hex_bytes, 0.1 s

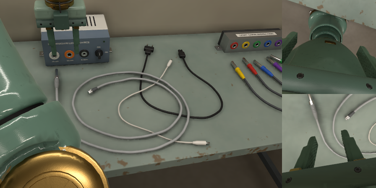R -150 427 581, 3 100 -6, 97 -1 23, 45. L -386 300 230, 0 100 0, 95 0 31, 110. Camera 572, 7 70 71, 99 -10 0

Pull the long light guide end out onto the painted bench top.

7F880D7EF800800800985801800800800800800000
